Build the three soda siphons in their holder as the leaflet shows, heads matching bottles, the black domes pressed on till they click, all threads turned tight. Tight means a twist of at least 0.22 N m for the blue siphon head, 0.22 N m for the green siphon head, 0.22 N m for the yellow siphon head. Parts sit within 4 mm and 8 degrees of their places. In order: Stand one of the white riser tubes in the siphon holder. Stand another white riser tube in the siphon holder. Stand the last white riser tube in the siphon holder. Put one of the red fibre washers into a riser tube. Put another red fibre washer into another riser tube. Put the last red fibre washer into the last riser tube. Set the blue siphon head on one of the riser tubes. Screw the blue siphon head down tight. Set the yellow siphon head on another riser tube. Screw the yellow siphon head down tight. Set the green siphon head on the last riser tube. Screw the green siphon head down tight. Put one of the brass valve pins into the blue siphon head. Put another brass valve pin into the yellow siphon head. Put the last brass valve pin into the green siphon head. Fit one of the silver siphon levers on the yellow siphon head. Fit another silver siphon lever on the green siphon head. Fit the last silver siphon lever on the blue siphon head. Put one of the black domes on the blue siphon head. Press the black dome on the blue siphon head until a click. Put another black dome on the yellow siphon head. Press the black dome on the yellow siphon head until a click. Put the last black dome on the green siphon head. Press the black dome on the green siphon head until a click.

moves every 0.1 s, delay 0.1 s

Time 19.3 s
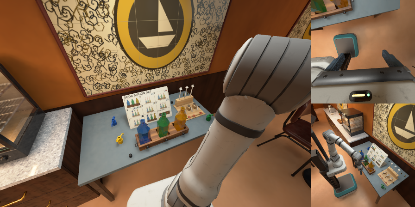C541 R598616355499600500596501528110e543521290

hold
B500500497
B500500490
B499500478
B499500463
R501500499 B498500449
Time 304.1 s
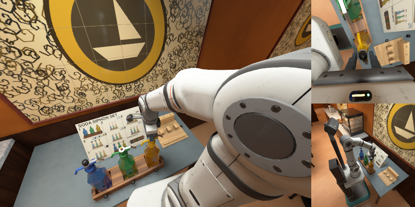C541 R495632334500600500483500598035e530519267

R500500500
hold
hold
hold
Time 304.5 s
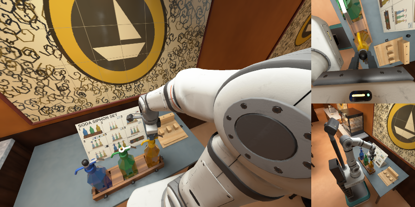C541 R495632334500600500483500598022e530519266

hold
hold
R499500500500500500490
R499499500
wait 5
R499499500500500500516
hold
hold
hold
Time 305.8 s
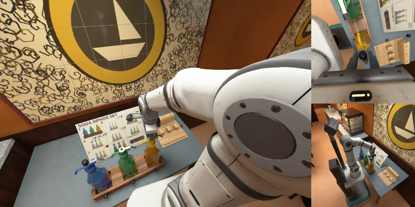C541 R495632334500600500483500598034e530519267

hold
hold
R501496500
R501490500
R501483501500500500506
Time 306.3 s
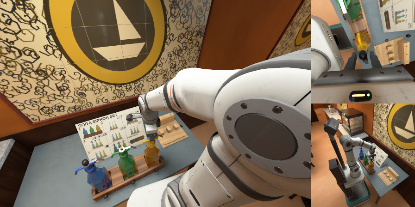C541 R495631334500600500483500598038e530519266

R503478503
R508479510500502500500
R515487518500505500500
R522494528500508500500
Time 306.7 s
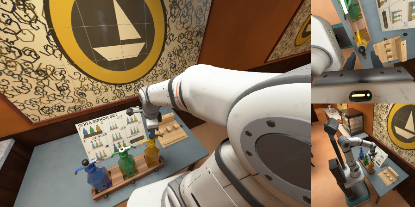C541 R496623336500600500484500599044e532519262

R528498536500510500500
R532500541500510500500
R533501543500511500500
R531504545500512499500
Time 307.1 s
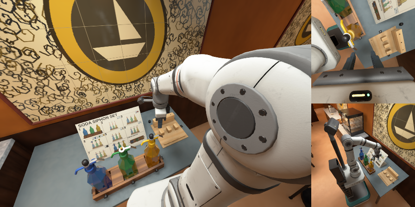C541 R507621350499600500497500600044e527518270

R527509547500513499500
R520516548501514499500
R512523547501514500500
R502529544501514500500
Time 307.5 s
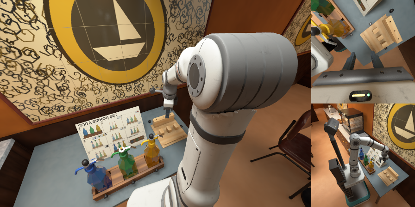C541 R518625369500600499515501599044e526520288

R492535541500514500500
R484539537501513500500
R479540533501512500500
R476540530501511500500
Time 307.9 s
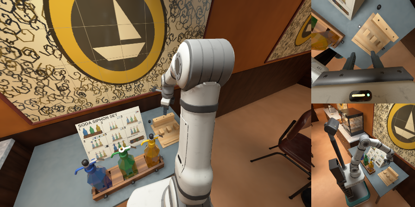C541 R516639386500600499534501594044e524526310

R476541530500511500500
R476541530500511500500
R476541529501511500500
R476540529501511500500
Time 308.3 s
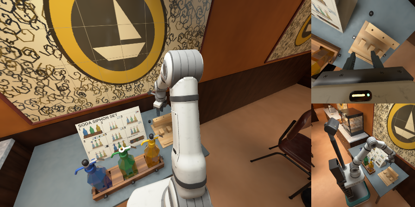C541 R507656399500600499549501587044e518537329

R477540529501511501500
R477541529501511501500
R477540529501511500500
R477539529500511500500
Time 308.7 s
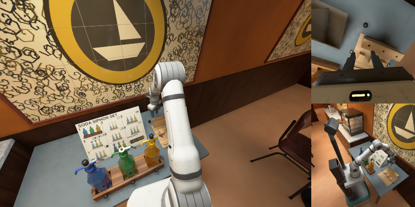C541 R497673411500600500563500578044e512551344

R478539528500511500500
R482537524501509501500
R486534517501507501500
R492528510
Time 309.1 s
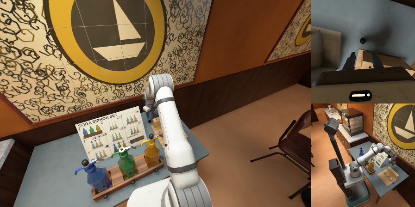C541 R488690422500600499574500567044e506568355

R496522505
R499514501
R500507500
hold
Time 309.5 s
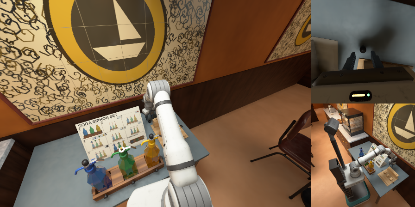C541 R486699425500600500576500565044e504577360

R500500500500501500500
hold
hold
R500504499
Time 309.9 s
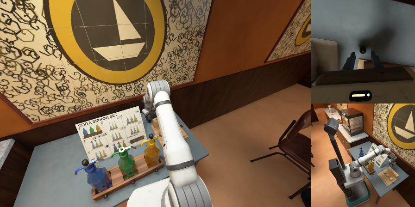C541 R486700425500600500577500564044e504577360

R500509499
R500515499
R500518500
R500518500
